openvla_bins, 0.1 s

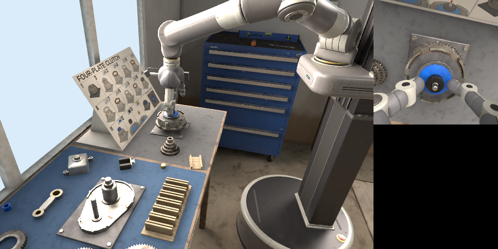R -62 -67 1043, -4 86 51, 12 -50 86, 35, tips 0 -30 176, 30 125 157, 0 28 178, -30 123 159. Camera 570, 4 -86 -51

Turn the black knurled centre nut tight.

128 128 128 130 96 109 45 128 124 127 128 128 128 128 131 127 128 128 128
